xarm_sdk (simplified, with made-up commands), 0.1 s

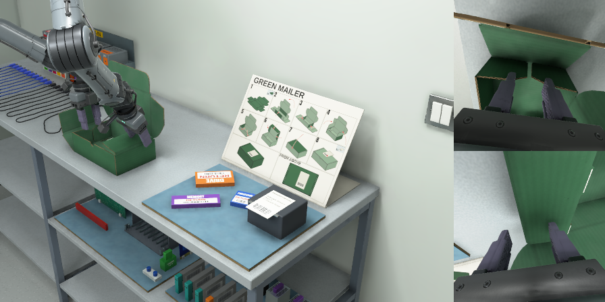R 234 -194 950, 40 24 -88, -24 96 15, 60. L 168 37 929, 3 -14 -99, 98 18 1, 44. Base. Camera -453 -1580 1701, 53 71 -47, 80 -60 1
right.set_servo_cartesian([234.0, -193.8, 949.8, 170.1, 26.2, -170.1])
right.set_gripper_position(543)
left.set_servo_cartesian([168.2, 37.5, 929.4, 179.7, 8.2, 100.3])
left.set_gripper_position(394)
base.move(0.0, 0.0, 0.0)

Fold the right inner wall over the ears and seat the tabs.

right.set_servo_cartesian([229.9, -174.9, 936.1, 170.6, 26.4, -170.0])
right.set_gripper_position(545)
left.set_servo_cartesian([166.5, 39.1, 923.5, 180.0, 7.9, 100.3])
left.set_gripper_position(401)
base.move(0.2, 0.0, 0.0)
